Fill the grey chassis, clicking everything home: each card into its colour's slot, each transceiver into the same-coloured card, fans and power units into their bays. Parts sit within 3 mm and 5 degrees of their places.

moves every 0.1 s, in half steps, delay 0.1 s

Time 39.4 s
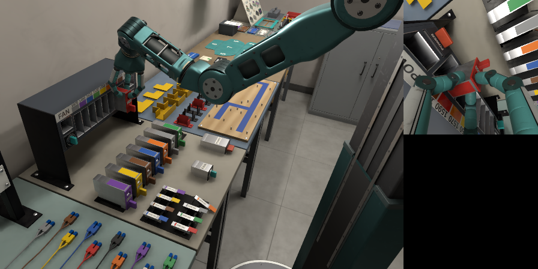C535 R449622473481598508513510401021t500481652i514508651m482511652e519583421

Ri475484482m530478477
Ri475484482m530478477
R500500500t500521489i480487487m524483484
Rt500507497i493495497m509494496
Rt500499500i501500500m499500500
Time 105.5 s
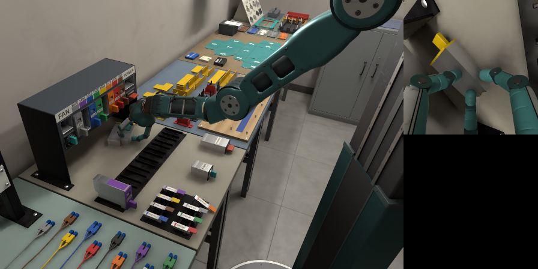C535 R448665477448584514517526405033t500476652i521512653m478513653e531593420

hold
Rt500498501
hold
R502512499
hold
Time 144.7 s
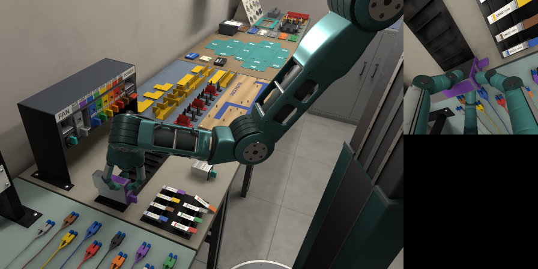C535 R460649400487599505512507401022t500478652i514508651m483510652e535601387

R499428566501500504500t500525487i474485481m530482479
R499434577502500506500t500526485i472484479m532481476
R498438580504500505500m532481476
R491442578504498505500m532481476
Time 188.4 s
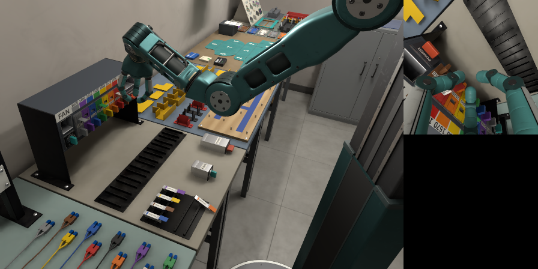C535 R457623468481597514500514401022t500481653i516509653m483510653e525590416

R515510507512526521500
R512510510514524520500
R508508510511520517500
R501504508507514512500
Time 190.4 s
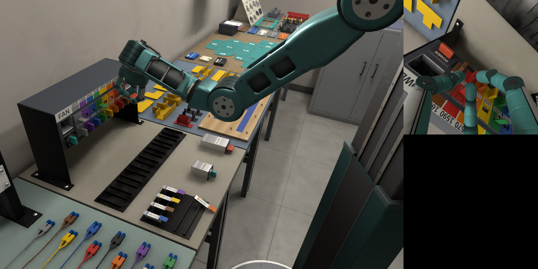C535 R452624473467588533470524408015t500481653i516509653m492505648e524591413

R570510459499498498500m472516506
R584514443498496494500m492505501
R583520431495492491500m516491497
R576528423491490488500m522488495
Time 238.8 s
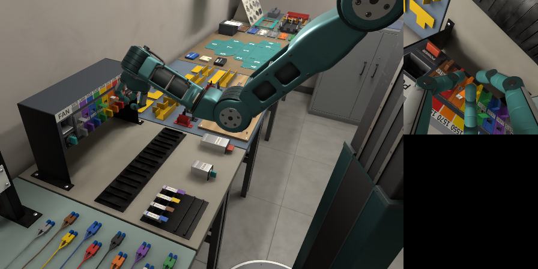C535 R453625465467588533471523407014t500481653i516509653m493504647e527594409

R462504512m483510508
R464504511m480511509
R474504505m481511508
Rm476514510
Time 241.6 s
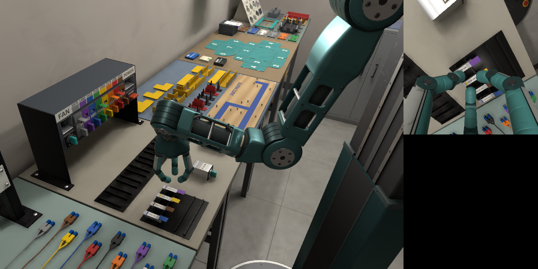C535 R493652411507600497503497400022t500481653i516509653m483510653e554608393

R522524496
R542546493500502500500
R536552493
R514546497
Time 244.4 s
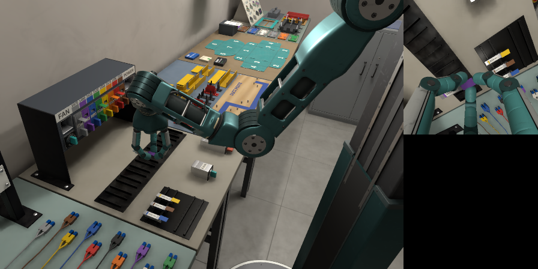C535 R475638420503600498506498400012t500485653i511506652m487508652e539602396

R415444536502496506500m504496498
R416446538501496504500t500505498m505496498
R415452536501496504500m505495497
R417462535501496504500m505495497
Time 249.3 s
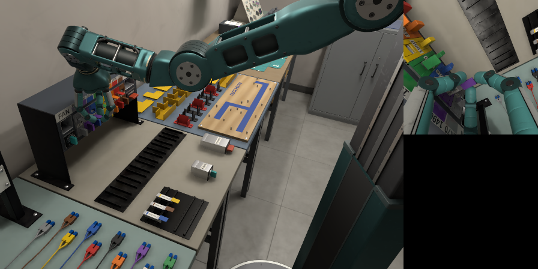C535 R437623437503600502511501401017t500483653i514508652m485509652e502568406

Rm497502501
R507500495502504506500m496502501
R515502490507510512500
R524502485511516519500i501501500
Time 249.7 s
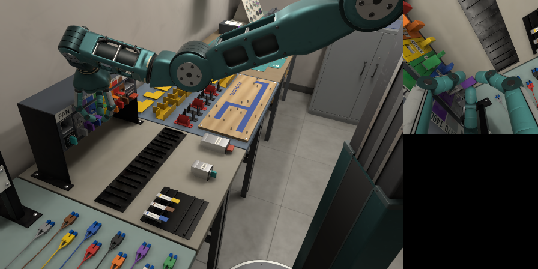C535 R438622437502600502510502401020t500482653i515509652m483510652e503570406

R528500483515520524500t500499500i502501500m501499500
R532502484516522526500m502499500
R531502486516522526500
R525506497515520524500
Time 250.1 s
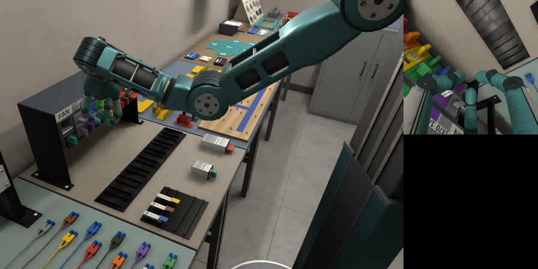C535 R443623434486598513496512401023t500481653i516509652m482510652e513584400

R517508506515520524500
R512510510515520524500
R510508509512516521500
R502506510507512514500
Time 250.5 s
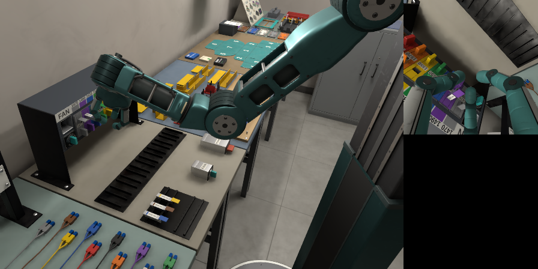C535 R447624435472592527478521405022t500481653i517510653m483510652e522592397

R493504509505508509500
R482502509
R474500510
R467500510
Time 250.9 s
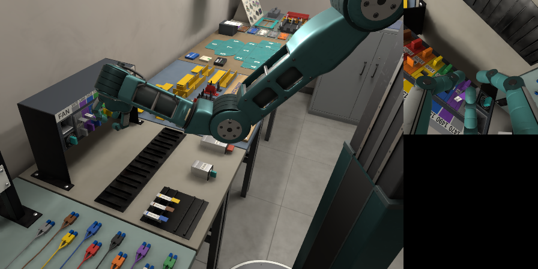C535 R446625437467588533470523407021t500481653i517510653m485509651e523593396

R466500511m496502502
R466500511m492505505
R464502513m489507506
R463504509m485509508
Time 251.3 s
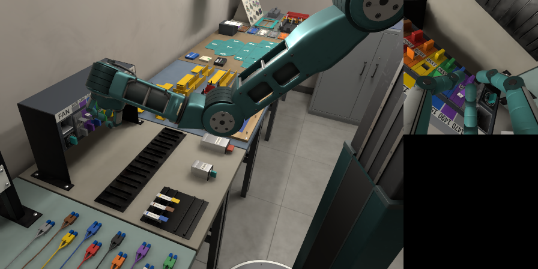C535 R441624438467588533471524407015t500481653i517510653m493504647e518589397

R462504512m479512510
R470506511m478513510
Rm476514510
Rm472516511
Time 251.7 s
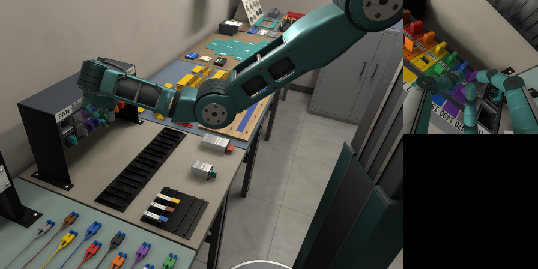C535 R436624439467589533470523407013t500481653i517510653m495503646e514585398

Rm470517511
R487506505m468519511
R504506499m466520511
R525506487m465520510
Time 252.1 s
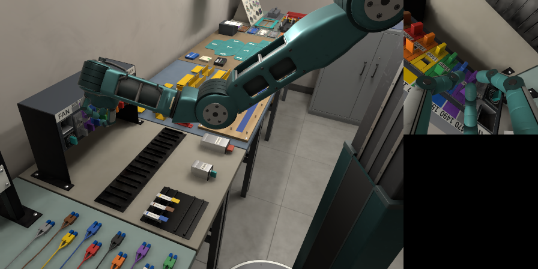C535 R437624439467588533470524407015t500481653i517510653m493504648e515586398

R550508473m467519508
R571510461499498496500m474515504
R583518454494494489500m502499499
R582528450490492485500m520488496
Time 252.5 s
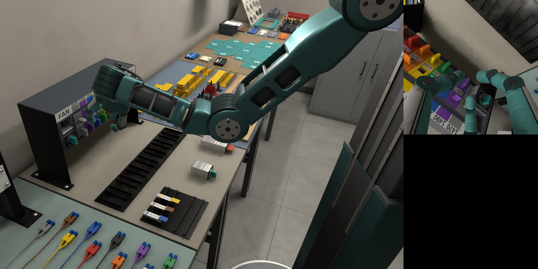C535 R447625434467589533471523407041t500481653i517510653m459523658e525594395

R578538452487490481500m523487495
R572546452483486478500
R565550450482486475500m507496498
R564550448482486475500m503498499
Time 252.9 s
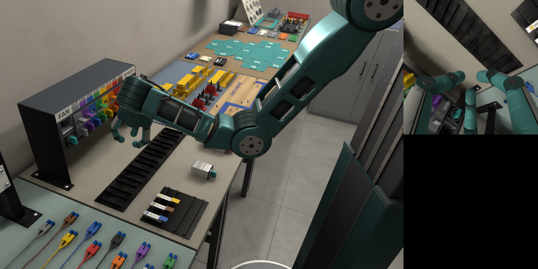C535 R464633423476595522481518403025t500481653i517510653m480511654e537601393

R566550448482486475500
R568550447482486475500
R565546450483486477500
R560544454483486478500
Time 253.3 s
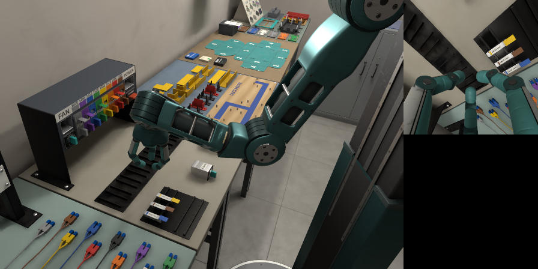C535 R478643412492599508493507401023t500481653i517510653m483510653e545605391

R548538463487490481500
R535528472491492486500
R520514484495496491500
hold
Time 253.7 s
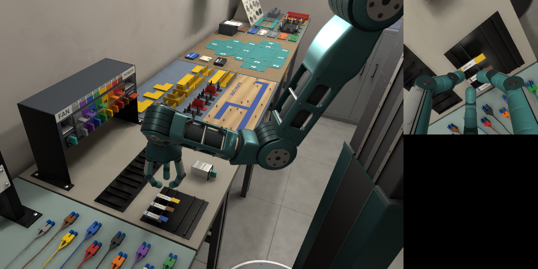C535 R488651403505600498502498400022t500481653i517510653m483510653e550607391

hold
hold
hold
R522526496500502500500
R541550491500504500500
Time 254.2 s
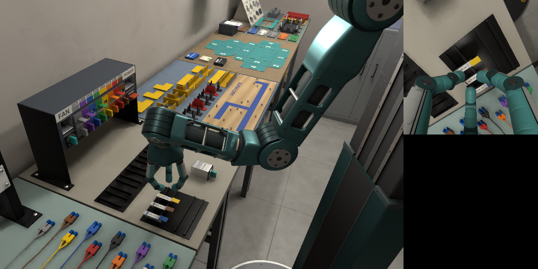C535 R489652402507600497502497400022t500481653i517510653m483510653e551607391

R536554493
R514544497
R500538500
R498534501
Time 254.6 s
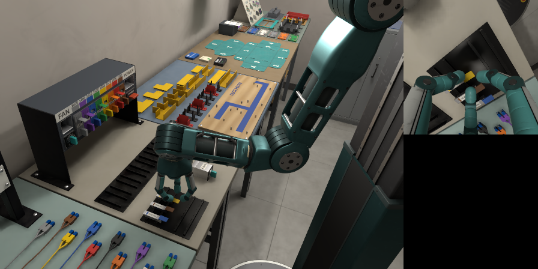C535 R496662401507600497500497400022t500481653i517510653m483510653e557609391

R498520501
R500506500
hold
hold
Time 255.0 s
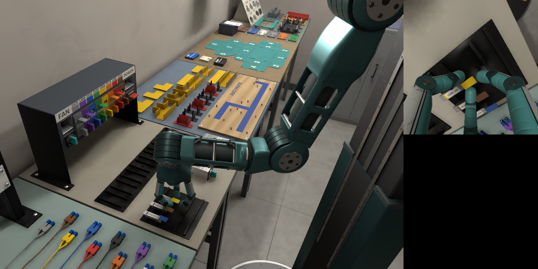C535 R495666401507600497500497400022t500481653i517510653m483510653e557609391

Rt500505500i496497500m505497500
hold
Rt500506500i495497500m505497500
Rt500500499i495497500m501500500
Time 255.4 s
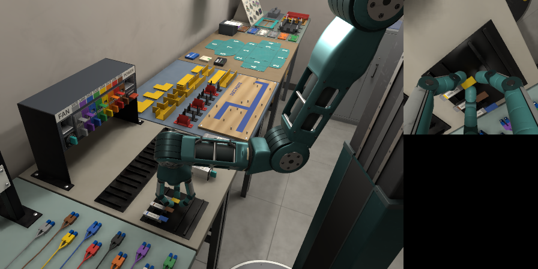C535 R495666401507600497500497400016t500484653i514508653m486508653e557609391

Rt500503498i497498498m504497497
Rt500506497i495497496m508495495
R500488500t500506498i497498497m506496497
R500462500t500505498i498499499m504497498
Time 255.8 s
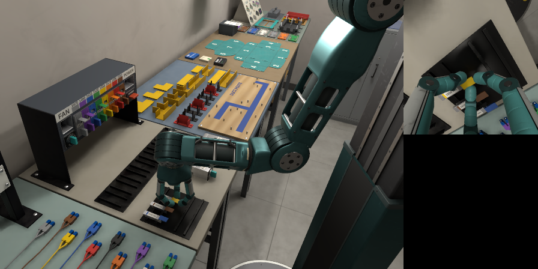C535 R495666401507600497500497400013t500484653i512507652m487507652e557609391

R493438511
R481424528501498502500m505497498
R466426547
R455440564501496502500
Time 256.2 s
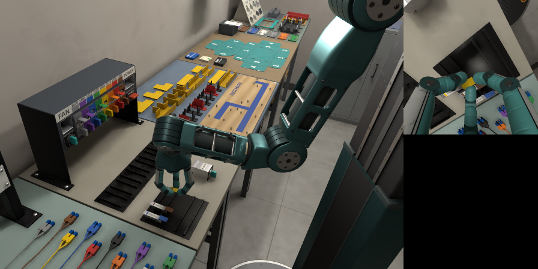C535 R494655404506600497501497400013t500485653i512507652m487508653e555608391

R448450573501496504500
R447452575501494504500
R447452575501494504500m505496497
R448452577501496504500i497498499m505496497
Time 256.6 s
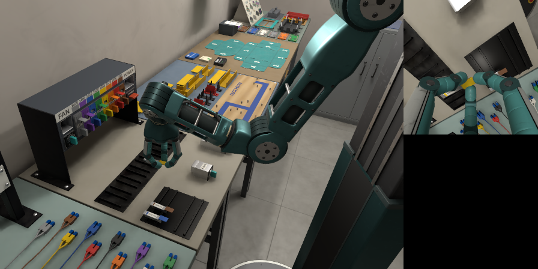C535 R484643418504600498504498400013t500485653i512507652m487508653e545605395

R448452577501496504500m505496497
R447452575501496504500m505496497
R447454575502494506500m505495497
R447452575t500505498m505495497
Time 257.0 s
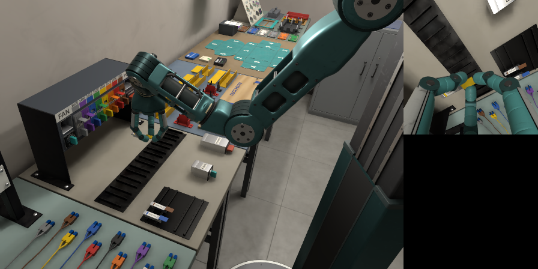C535 R473633434502600498507498400013t500485653i512507652m487507653e533599403

R444456572503496503500i497498498m505495497
R437464566503496503500i497498498m505495497
R438476553m505495497
R443486536m505495497
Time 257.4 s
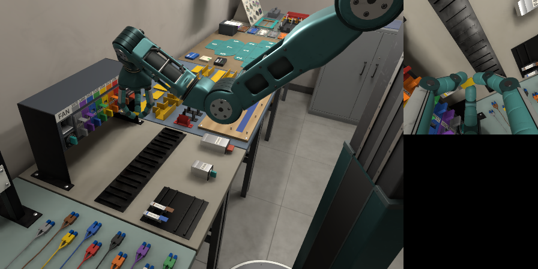C535 R461624450500600499511500401012t500485653i511507652m487507653e521589411

R461494521501500502500i498498499m505495497
R481498507t500506498i498498499m505495497
Ri498498499m505494497
Ri498498499m505494497
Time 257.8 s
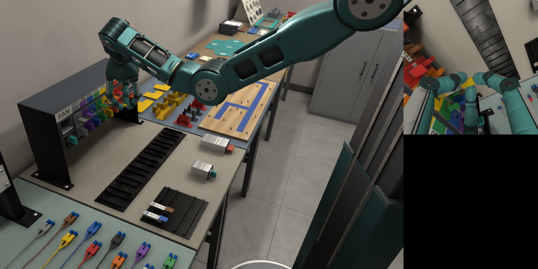C535 R452623455499600500511500401013t500485653i511507652m487507653e514581415

Ri498498499m505494497
R498502501501500502500i498498499m505494497
R494502500503504503500i498498499m505494497
R492502501503504503500i498498499m505494497
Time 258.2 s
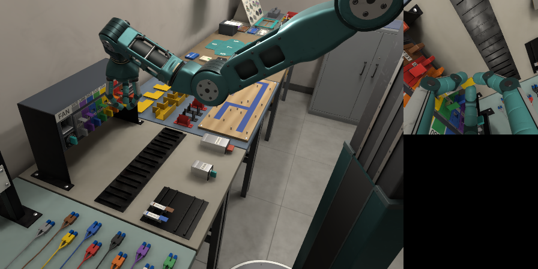C535 R452623455498600500511500401012t500485653i512507652m487507653e515581415

R492500501i498498499m505494497
R492498503501502502500t500506497i498498499m505494497
R493498505i498498499m505494497
R495498504i498498499m505494497
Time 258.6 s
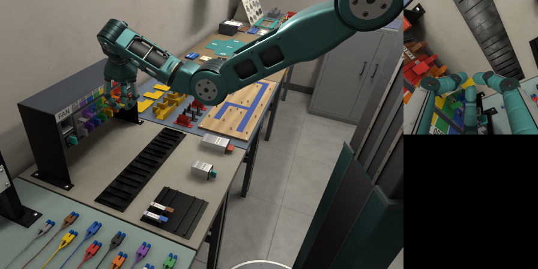C535 R450623456497600502509502400013t500485653i512507652m487507653e514581415

Ri498498499m505494497
Ri498498499m505494497
Ri498498499m505494497
Ri499498499m505494497
Ri499498499m505494497
R498498501499500498500i499498499m505494497
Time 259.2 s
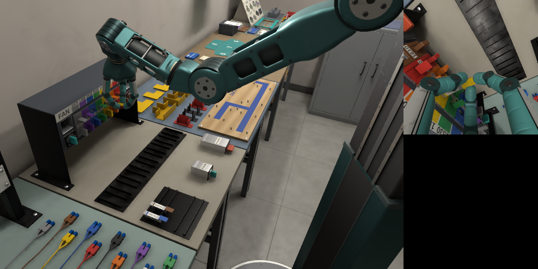C535 R449623456496600502508502400013t500485653i512507652m487508653e513580415

R494496502i498498499m505494497
R489498504499500498500i498498499m505494497
R487500505i498498499m505494497
R485500506i499498499m505494497
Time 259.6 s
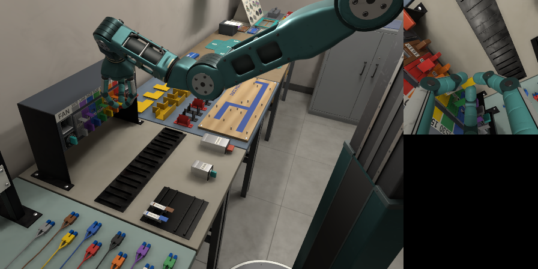C535 R448622457498600501508501400013t500485653i512507652m487508653e512578416

R487500505i499498499m505494497
Ri499498499m505494497
Ri498498499m505494497
Ri498498499m505494497
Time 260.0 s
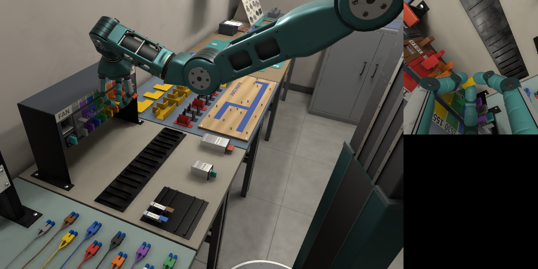C535 R446622457498600501508501400013t500485653i512507652m487508653e510575416

Rm505494497
Rm505494497
R498502501m505494497
Rm505494497
R496500501m505494497
Rm505494497
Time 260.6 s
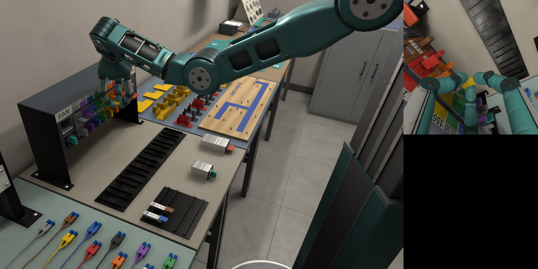C535 R446623457498600501508501400013t500485653i512507652m487508653e510575416

Rm505494497
Rm505494497
Rt500504498i499499500m504496498
Rt500501499m501498499
Rt500499500i501500500m499500500
Rt500499500m499501500
Rt500498500i502501500m498501500
Rt500498500i502501500m498501500
Rt500497500i503501500m497502500
Rt500498500
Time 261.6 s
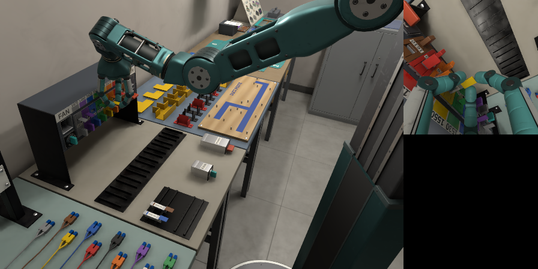C535 R446622458498600501508501400018t500482653i514508652m485508653e509575417

Rt500499500m497502500
hold
R501502497m497502501
R509502495505504507500
R519502489509512514500
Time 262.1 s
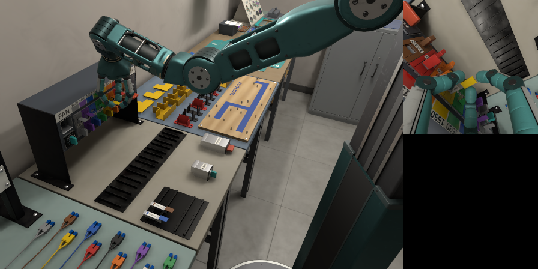C535 R446622458498600501508501400021t500480653i516509652m484509652e510575417

R528502483514518520500
R534502481515522524500m501500500
R533506486518522525500
R530506493518522525500
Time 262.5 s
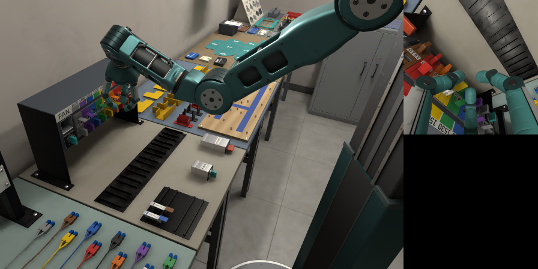C535 R450623455485598511496511401023t500480653i516509652m482511653e518587411

R522508502518522525500
R517510511515522524500
R509510514513518519500
R500506511509512514500
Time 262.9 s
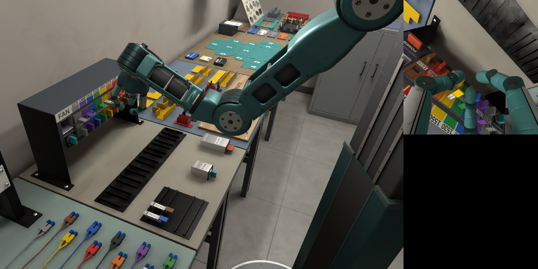C535 R455624455470592527477521405023t500480653i516509652m483510653e528596406

R486502509
R477502508
R469500509
R466500511
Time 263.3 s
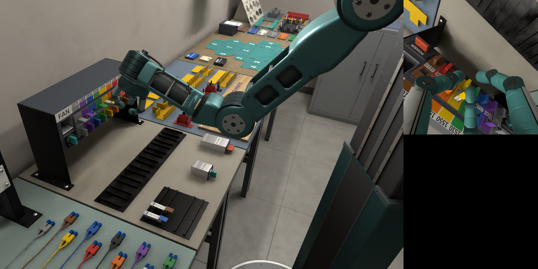C535 R453625458466588532471523407021t500480653i516509652m485509652e529596405

R466500511
R462502512m490506505
R461504510m488507506
R462504512m484509508
